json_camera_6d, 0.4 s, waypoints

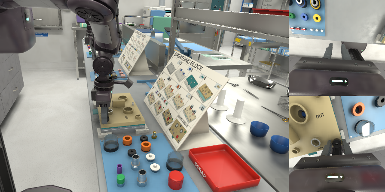R -147 82 795, -5 92 40, 6 40 -91, 35. L -287 -222 1210, -5 91 40, 28 40 -87, 27. Base. Camera 1321, 6 -91 -40
{"right": {"position": [-0.147, 0.082, 0.795], "rotation": [0.996, 0.024, 0.081, 0.064, 0.401, -0.914], "gripper": 0.035}, "left": {"position": [-0.287, -0.222, 1.210], "rotation": [0.959, -0.067, 0.275, 0.278, 0.401, -0.873], "gripper": 0.027}, "base": [0.000, 0.000, 0.000]}

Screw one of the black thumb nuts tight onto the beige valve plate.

{"right": {"position": [-0.147, 0.082, 0.795], "rotation": [0.550, -0.307, 0.777, 0.833, 0.264, -0.486], "gripper": 0.035}, "left": {"position": [-0.288, -0.222, 1.210], "rotation": [0.959, -0.067, 0.275, 0.278, 0.401, -0.873], "gripper": 0.027}, "base": [0.000, 0.000, 0.000]}
